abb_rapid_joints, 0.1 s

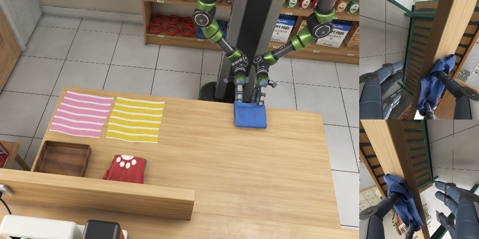R joints -79 -14 61 -101 -85 -39, 337 -36 -12, 82 9 -57, -58 11 -81, 65, tips 0 -41 145, 12 41 146, -12 40 146. L joints -79 -16 64 -99 -87 -39, 334 63 -12, 82 -6 -57, 58 13 81, 65, tips 0 42 145, 12 -40 146, -12 -40 146. Torso joints 727. Base. Camera 1404 -281 1356, -56 -3 -83, -11 99 4
T_ROB_R: MoveAbsJ [-79.2,-13.6,61.3,-100.9,-85.4,-38.9], vmax, fine, tool0;
T_ROB_R: g_MoveTo 64.8;
T_ROB_R: Set_thumb [0.0,-41.4,145.4];
T_ROB_R: Set_index [11.5,40.5,146.4];
T_ROB_R: Set_middle [-11.5,40.5,146.5];
T_ROB_L: MoveAbsJ [-79.0,-16.3,63.6,-99.5,-86.6,-38.7], vmax, fine, tool0;
T_ROB_L: g_MoveTo 64.7;
T_ROB_L: Set_thumb [0.0,41.6,145.3];
T_ROB_L: Set_index [11.5,-40.3,146.2];
T_ROB_L: Set_middle [-11.5,-40.0,146.2];
Set_torso [727.1];
Set_base [0.0,0.0,0.0];

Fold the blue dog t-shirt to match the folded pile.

T_ROB_R: MoveAbsJ [-79.2,-13.4,61.1,-100.9,-85.6,-38.8], vmax, fine, tool0;
T_ROB_R: g_MoveTo 61.6;
T_ROB_R: Set_thumb [0.0,-39.4,145.4];
T_ROB_R: Set_index [11.5,38.6,146.4];
T_ROB_R: Set_middle [-11.5,38.5,146.5];
T_ROB_L: MoveAbsJ [-78.9,-16.2,63.4,-99.6,-86.6,-38.6], vmax, fine, tool0;
T_ROB_L: g_MoveTo 61.3;
T_ROB_L: Set_thumb [0.0,39.1,145.2];
T_ROB_L: Set_index [11.5,-38.4,146.2];
T_ROB_L: Set_middle [-11.5,-38.0,146.2];
Set_base [-0.3,0.0,0.0];
